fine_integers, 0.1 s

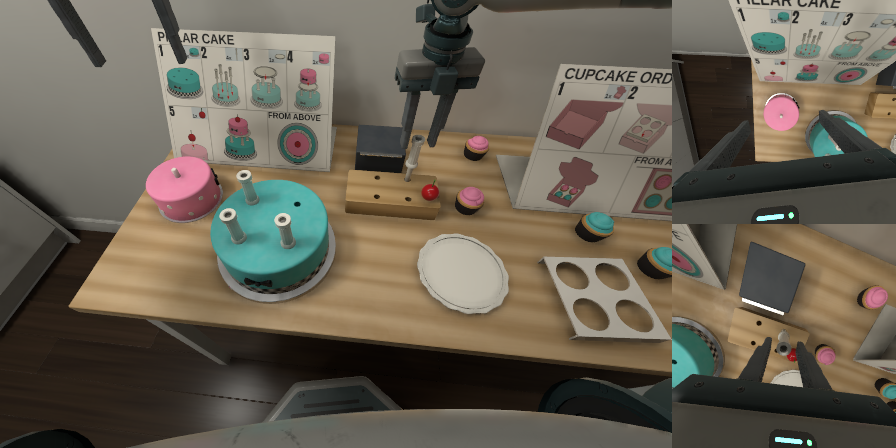R 601 -215 159, 0 0 -100, 0 -100 0, 46. L 683 287 305, 0 0 -100, 0 -100 0, 128. Camera 129 -6 541, 58 -5 -81, -8 -100 0
60114,-21469,15906,31394,-3,-31,4558,68306,28746,30482,-31414,3,38,12800

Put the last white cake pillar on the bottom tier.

60122,-21473,15895,31395,-4,-48,558,68319,28740,30474,-31414,1,25,12800
